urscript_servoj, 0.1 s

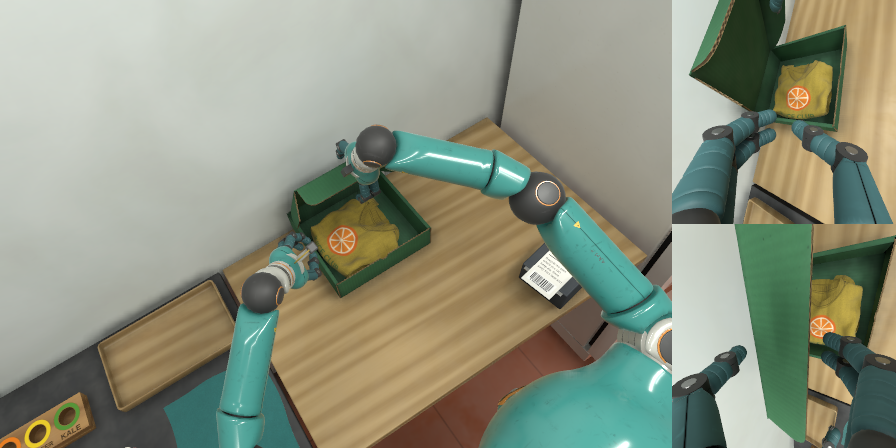R joints 144 30 -84 45 -90 85 47, 706 -7 295, 51 -1 -86, -86 3 -51, 84, tips 0 -51 146, 12 50 146, -12 50 147. L joints 100 76 -41 97 -83 66 -135, 634 166 239, 51 -55 -67, -84 -13 -53, 16, tips 0 17 145, 12 -16 147, -12 -16 146. Torso joints 365. Base. Camera 53 297 1189, 52 -19 -83, -53 -83 -15
servoj([2.5214, 0.5292, -1.4582, 0.7795, -1.5789, 1.4896, 0.8268]) # right
rq_move(85) # right
set_thumb([0.000, -0.051, 0.146]) # right
set_index([0.012, 0.050, 0.146]) # right
set_middle([-0.012, 0.050, 0.147]) # right
servoj([1.7489, 1.3215, -0.7212, 1.6941, -1.4538, 1.1468, -2.3601]) # left
rq_move(222) # left
set_thumb([0.000, 0.017, 0.145]) # left
set_index([0.012, -0.016, 0.147]) # left
set_middle([-0.012, -0.016, 0.146]) # left
set_torso([0.365])
set_base([0.000, 0.000, 0.0000])

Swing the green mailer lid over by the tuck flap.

servoj([2.5055, 0.4859, -1.4565, 0.6801, -1.5754, 1.4789, 0.7697]) # right
rq_move(84) # right
set_index([0.012, 0.051, 0.146]) # right
set_middle([-0.012, 0.051, 0.147]) # right
rq_move(221) # left
